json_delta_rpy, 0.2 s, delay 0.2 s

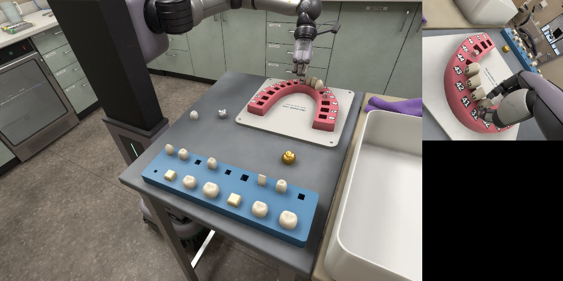R 180 -535 58, -3 -1 -100, -99 -16 3, 10, tips 12 24 105, 13 55 106, 6 38 53, -8 35 47. Base. Camera -553 -708 477, 58 46 -67, 52 -84 -13

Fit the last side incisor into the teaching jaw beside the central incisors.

{"arm": {"position": {"x": -28.0, "y": -2.6, "z": 15.6}, "grip": 0.25, "middle": {"middle_x": 0.0, "middle_y": -1.2, "middle_z": 2.7}, "ring": {"ring_x": 0.0, "ring_y": 0.0, "ring_z": 3.9}}}
